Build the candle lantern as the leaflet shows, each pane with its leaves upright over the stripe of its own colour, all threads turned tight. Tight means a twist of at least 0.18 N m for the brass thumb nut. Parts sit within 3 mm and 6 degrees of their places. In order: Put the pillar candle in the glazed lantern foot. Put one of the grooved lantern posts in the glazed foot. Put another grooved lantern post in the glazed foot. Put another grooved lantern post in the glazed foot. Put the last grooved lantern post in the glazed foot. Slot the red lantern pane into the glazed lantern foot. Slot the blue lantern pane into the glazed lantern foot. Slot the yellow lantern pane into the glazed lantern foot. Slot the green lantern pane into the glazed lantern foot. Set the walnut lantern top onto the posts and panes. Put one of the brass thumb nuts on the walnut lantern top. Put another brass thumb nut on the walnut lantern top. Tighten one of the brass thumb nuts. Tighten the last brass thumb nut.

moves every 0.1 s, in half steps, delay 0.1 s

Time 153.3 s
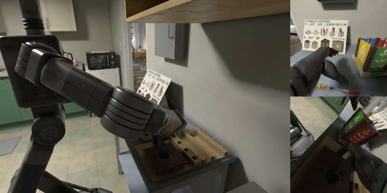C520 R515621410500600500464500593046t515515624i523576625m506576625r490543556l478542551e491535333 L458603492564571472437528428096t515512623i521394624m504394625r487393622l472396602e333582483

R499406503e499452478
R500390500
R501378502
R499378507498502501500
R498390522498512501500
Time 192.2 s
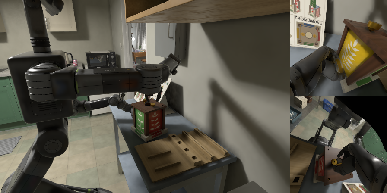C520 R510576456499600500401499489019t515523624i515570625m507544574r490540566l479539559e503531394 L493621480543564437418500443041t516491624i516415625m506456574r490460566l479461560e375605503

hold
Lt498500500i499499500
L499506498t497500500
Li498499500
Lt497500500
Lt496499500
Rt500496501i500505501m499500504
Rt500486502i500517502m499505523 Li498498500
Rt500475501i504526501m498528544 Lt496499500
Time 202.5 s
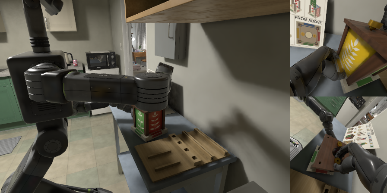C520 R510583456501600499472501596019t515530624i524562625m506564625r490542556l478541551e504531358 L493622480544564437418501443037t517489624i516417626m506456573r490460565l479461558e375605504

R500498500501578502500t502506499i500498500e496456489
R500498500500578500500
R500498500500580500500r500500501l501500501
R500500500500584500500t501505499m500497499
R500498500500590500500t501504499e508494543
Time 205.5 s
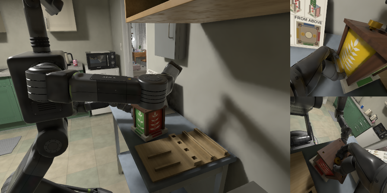C520 R510583456500600500412500547029t515525624i524569625m506569625r490540566l479540559e505537377 L494622480544564437418501443038t517490624i516417626m506456573r490460565l479461558e375605504

R502496499499422498500t500501500i500501500m500499500
R502498499497482499500t500505499i500499500m500498499r500500499l500500499
R500498500496550497500t501512497i499496499m500496498r500500497l500500497
R501500497498596497500t501517495i499493498m500494497e514504405
R500498496499614498500t501514495r500500497
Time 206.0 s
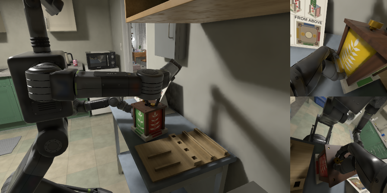C520 R510583456500600500401500511020t515529624i524565625m506563624r490540565l479540558e504536388 L494622480544564437418501443038t517490624i516418626m506456573r490460565l479461558e375605504

R498498497500620500500t503514496i499494499m500495499r500500497l501500498
R496498497502618499500t504512497l501501498e497492392
R497496499502612499500r500500497l500501498e493470405
R497496499502600499500r500500497l500500498
R497498499502592499500t504509498i500496499m499497499l500500498e493454451
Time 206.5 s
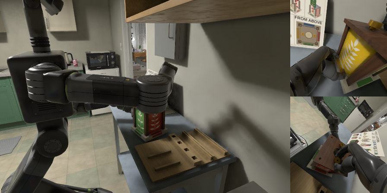C520 R510583456501600499448501585017t513531624i523564625m507562624r490540561l479540555e505534362 L494622480544564437418501443038t517490624i516417626m506456573r490460565l479461558e374605504

R496498500502584499500t504508498i500497499m499498499r500501498l500501498
R496498500502580499500t504506498r500501498l500501498
R496498500500578500500t504505499i499498500m500499500e499468503
R496498500500580500500i499498499r499502499
R497498502502586499500t504506499i499497499
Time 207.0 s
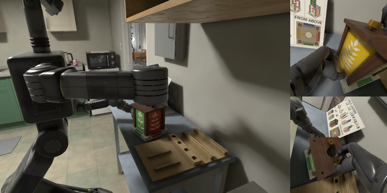C520 R510583456499600499528501596018t514531624i524565625m506563624r490541557l478541552e504525355 L494622480544564437418501443038t517490624i516417626m506456573r490460565l479461558e375605504

R498498501501594497500m500498499e508494551
R499498503499606498500t503507498i500495499m500496499
R499498503499614498500e509494594
R499498503499618498500
R499498503501610497500t501505499i499497499m500498499
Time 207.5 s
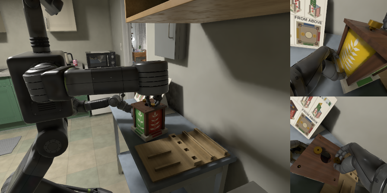C520 R510583455498600500591502541018t516530624i524565625m506562625r490543557l478541551e506523369 L494622480544564437418501443038t517489624i516417626m506456573r490460565l479461558e375605504

R499498503498582497500t500502500i499500500m500500499e496504578
R499498503498550497500t501500500i500501500m500501500
R501498502499524498500t501499500i500502500m500502500
Rt501498500i500503500m500502500
Rt501498500i500503500m500503500
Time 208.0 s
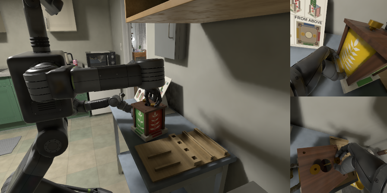C520 R509583456499600500598501480021t515529624i524566625m506564625r490543557l478541551e505525385 L493622480544564437418501443038t517489624i516417626m506456573r490460565l479461558e375605504

Rt501496500i500503500m500504500
Rt501497500m500503500
R499498498500498500500t500497500m500503500r500500502l500499502
R499498498500468500500r501497504l500498505
R502500499500432500500i500501500r500498506
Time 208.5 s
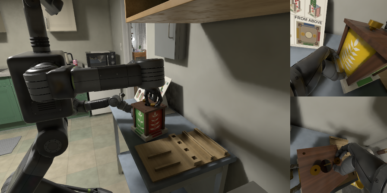C520 R509583456499600500598501480029t516525624i523569625m506568625r490543557l478541552e505525385 L493622480544564437418501443038t517489624i516417626m506456573r490460565l479461558e375605504

R501500497500402500500r500500504e505490410
R501498497502388499500m500501500r500500504l501500502
R501496497502382499500r500500502e494494398
R499498498501386502500r500499503l501500502e490492409
R499498498501396502500r500500502l500500502e490486432
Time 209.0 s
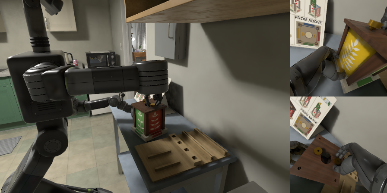C520 R510583456500600499587501549032t515524624i523570625m506570625r490541564l479539557e505523365 L493622480544564437418501443038t517490624i516417626m506456573r490460565l479461558e375605504

R500498500503410501500
R503496501503420501500l500500501
R503496501503422501500
R503498501503422501500
R501498502503424501500
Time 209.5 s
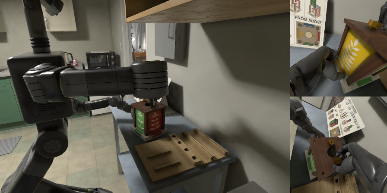C520 R509583456500600499515501599032t515524624i523570625m506570625r490540566l479539559e504523355 L493622480544564437418501443038t517489624i516417626m506456573r490460565l479461558e375605504

R501498502502416499500e506568531
R500500500500404500500e506578552
R499502498500394500500
R500500500500386500500
R498498501500382500500t500505500i500496500m500496500
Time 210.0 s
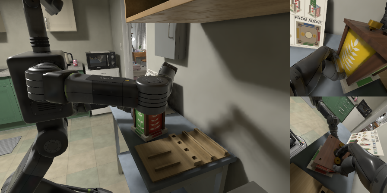C520 R510583456500600500441500581032t515524624i523570625m506570625r490540566l479539559e505536365 L494622480544564437418501443038t517489624i516417626m506456573r490460565l479461558e375605504

R498498501499380498500e495490618
R500498500499392498500i500496500m500496500
R500498500499416498500t499499500i500496500m500496500
R500498500497466499500t500503499i500499500m501500500
R502498499496536497500t500510497i500497499m500498499r500500498l500500498e505496468
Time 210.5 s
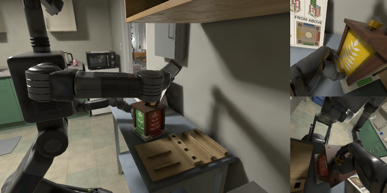C520 R510583456499600501400499506024t516527624i523566625m506566625r490540566l479539559e504536390 L494622480544564437418501443038t517490624i516417626m506456573r490460565l479461558e375605504

R503498496498590497500t501518495i499495498m500495498r500500497l501500497
R500498496499612498500t502519494i499494498m500493497
R498498497500618500500i499492498m500494498r500500497l501501497e503504379
R496496497502620499500t505516495r500500497
R496496497502614499500t505515496l500500498e494482403
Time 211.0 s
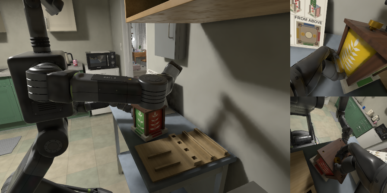C520 R510583456501600499421501562017t513532623i523564625m506563624r490540563l479539556e505537373 L494622480544564437418501443038t517490624i516418626m506456573r490460565l479461558e374605504

R496496500503602501500t505514496r500500497l500500498e492466424
R496496500503592501500t505512497i499493498m500496499l500500498
R496496500503586501500t504511497i499494498m500497499r500501497l500501498
R497496502502582499500t504510497l500501498e496460481
R496498500500580500500t504510498i499495499m500498499r500501498
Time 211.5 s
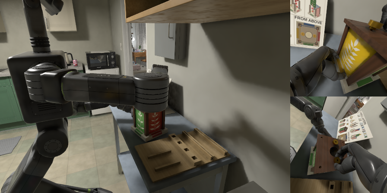C520 R510583456500600499498501600017t514531624i524564625m506563624r490541559l479540553e504530355 L494622480544564437418501443038t517490624i516417626m506456573r490460565l479461558e375605504

R494498501500582500500t504509498l500501499
R497498502502588499500r499501499e505486529
R497498504501594497500t505508498
R497498504499602498500t505507498r499501499
R497498504499614498500i499496498r500501499e510500595
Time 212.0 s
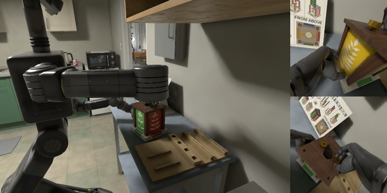C520 R510583455499600499567501575018t515531624i524565625m506563624r490542557l478542551e505525359 L494622480544564437418501443038t517490624i516417626m506456573r490460565l479461558e375605504

R498498505501618497500i499496499m499499500
R500496504501614497500t502505499i499497499m500499500e499504608
R499496503499586498500t501502500i500499500m501500500
R501498502499546498500t500499500i500501500m501501500e495492549
R501498502499484498500i500502500m500502500
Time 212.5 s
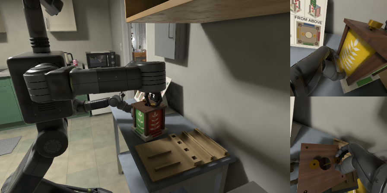C520 R509583456499600500600501497019t515530624i523565625m506563624r490543556l478542551e505526382 L493622480544564437418501443038t517489624i516417626m506456573r490460565l479461558e375605504

R501498502502432499500t501498500i500502500m500502500e503480443
R502498499500398500500t501498500i500503500m500503500
R501498497500386500500t500497500i500503500m500504500
R499500498502386499500m500503500e494498398
R499498498503390501500m500501500
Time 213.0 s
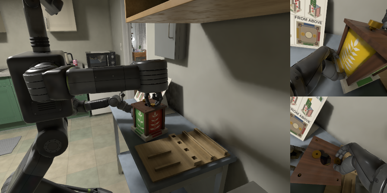C520 R510583456499600499589502545026t515527624i523568625m507567624r490543556l478542551e506524368 L493622480544564437418501443038t517489624i516417626m506456573r490460565l479461558e375605504

R500498500502402499500t500498500r500498503l500499501
R502496499503412501500t500498500i500501500m500501500r500498507l501498505
R502498499503420501500r500500505l500499504
R503498501503422501500m500501500r500500503l500499503
R501498502502422499500m500501501r500500502l500500502
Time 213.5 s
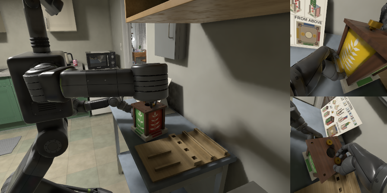C520 R509583456500600499526501597031t515524624i523570625m507569624r490541561l478540555e504524355 L493622480544564437418501443038t517489624i516417626m506456573r490460565l479461558e375605504

R499498503500418500500e505546520
R501498502500410500500t500499500r500500502l501500502e505574538
R500500500500398500500r500500502
R499502498500390500500r500500502l500500502
R500498500500384500500t500501500m500499500r500499502l500499502
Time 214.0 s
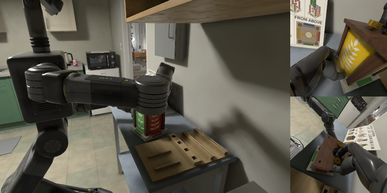C520 R510583456500600499452501588032t515523624i523570625m507570625r490541564l479540558e505536362 L493622480544564437418501443038t517489624i516417626m506456573r490460565l479461558e375605504

R498500501500382500500t500504500i500497500m500495500
R498500501500382500500
R500498500499398498500t500504500i500497500m500495500e489482603
R500496500496424497500t500501500i500497500
R502496499496456497500t500499500i500497500
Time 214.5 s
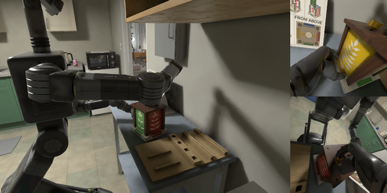C520 R509583456499600501400499509025t515526624i523567625m507565625r490540566l478539560e504537388 L494622480544564437418501443038t517490624i516417626m506456573r490460565l479461558e375605504

R501498497499480498500t500499500i500499501
Rt501506499i500499500m499497499r500500499
R501500497499500498500t501514497i499496499m499493498r500500497l501501498
Rt500502500i500498500m499500500r500501500l501500500
R499498498499514498500t500503499i500498499m500498499
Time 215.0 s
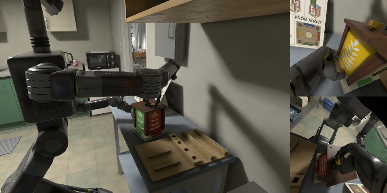C520 R510583456500600501401500489019t515529624i523564625m506563625r490540565l479539559e503536394 L494622480544564437418501443038t517490624i516417626m506456573r490460565l479461558e375605504

R499498498499552498500t501508498i500495499m500496498r500501499l500500498
R501500497500590500500r500500497e514510410
R501500497501612502500t502507498i499497499m500497499l501500497
R501498497501620502500t502508498i499496499r500500497l501501498
R499498498502622499500m500497499r500500497l501501498e499500384
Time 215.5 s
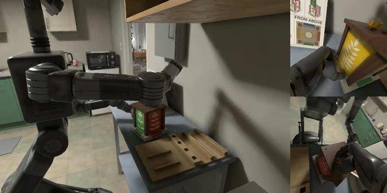C520 R510583456501600499408501540018t514530624i524563625m506562624r490541563l479539557e505537380 L494622480544564437418501443038t517490624i516417626m506456573r490460565l479461558e375605504

R499498498502616499500t503509498i499495499m500496499l500500498
R499498498503604501500r500500497l500500498
R497498499503596501500l500500498
R497498499502590499500t502508499r500501497l500501498e494470460
R497498499502588499500t502507499
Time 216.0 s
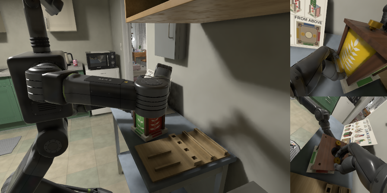C520 R510583456500600499474501596018t514530624i523564625m506562625r490541559l479540554e504535357 L494622480544564437418501443038t517490624i516417626m506456573r490460565l479461558e375605504

R497498499500586500500t503506499i500496499m500497499l500501499
R497500499500588500500t503504499i500497499m500498499r499501499l500501499
R498500501500592500500t503503499r499501500l500501500
R498498501502598499500t502502499i499498499r500500501l500500501
R498498501500608500500i499497499r500500502l500499502
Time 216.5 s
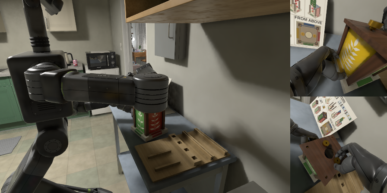C520 R510583456499600499549501587018t514530624i524564625m506562625r490542557l478541551e504531357 L494622480544564437418501443038t517490624i516417626m506456573r490460565l479461558e375605504

R498498501499614498500t502505499
R499498503499618498500t503507498i500495499m500496499
R499498503499610498500t502505499i500497499m500498499e499492606
R498498501497580499500t500501500i499500500m500499500r500500499l500500499e496472580
R498498501497534499500t500499500i500502500m500501500e498468538
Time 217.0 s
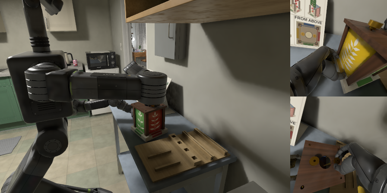C520 R510583456499600501599501510018t514529624i524563625m506562625r490542559l478540553e505533378 L493622480544564437418501443038t517490624i516417626m506456573r490460565l479461558e375605504

R500498500499472498500t500498500i500502500m500502500
R500500500500422500500t501498500i500503500m500503500
R501498497500394500500t501497500i500503500m500503500
R499498498500386500500i500503500m500503500
R499498498502388499500t500498500m500504500r500500502l500500501
